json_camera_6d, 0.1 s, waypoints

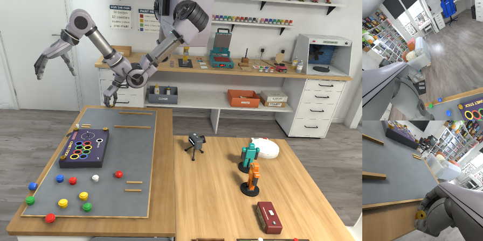R -485 -107 1830, -6 87 48, -67 32 -67, 18, tips 15 30 124, 22 63 125, 5 63 125, -11 40 65, -27 38 58. L -471 -178 999, -7 87 48, 95 -10 31, 96, tips 15 12 123, 26 -105 124, 5 -106 125, -16 -106 122, -40 -102 103. Base. Camera 1723, 7 -87 -48
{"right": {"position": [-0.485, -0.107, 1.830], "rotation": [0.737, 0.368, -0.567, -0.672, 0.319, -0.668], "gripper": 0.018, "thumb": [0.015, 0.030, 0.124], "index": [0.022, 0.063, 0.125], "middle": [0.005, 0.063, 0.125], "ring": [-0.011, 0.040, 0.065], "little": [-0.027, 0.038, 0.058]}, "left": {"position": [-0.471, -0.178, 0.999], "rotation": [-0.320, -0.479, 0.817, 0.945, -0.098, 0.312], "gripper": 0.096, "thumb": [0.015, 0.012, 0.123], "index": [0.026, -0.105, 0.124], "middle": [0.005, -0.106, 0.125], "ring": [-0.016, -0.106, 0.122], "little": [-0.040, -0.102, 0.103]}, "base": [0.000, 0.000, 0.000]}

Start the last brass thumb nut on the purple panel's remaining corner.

{"right": {"position": [-0.485, -0.108, 1.830], "rotation": [0.743, 0.365, -0.561, -0.666, 0.321, -0.673], "gripper": 0.004, "thumb": [0.016, 0.045, 0.120], "index": [0.021, 0.056, 0.123], "middle": [0.005, 0.056, 0.123], "ring": [-0.011, 0.040, 0.063], "little": [-0.027, 0.038, 0.056]}, "left": {"position": [-0.471, -0.178, 0.999], "rotation": [-0.319, -0.479, 0.817, 0.945, -0.098, 0.312], "gripper": 0.096, "thumb": [0.015, 0.012, 0.123], "index": [0.026, -0.105, 0.124], "middle": [0.005, -0.106, 0.125], "ring": [-0.016, -0.106, 0.122], "little": [-0.040, -0.102, 0.103]}, "base": [-0.001, 0.000, 0.000]}
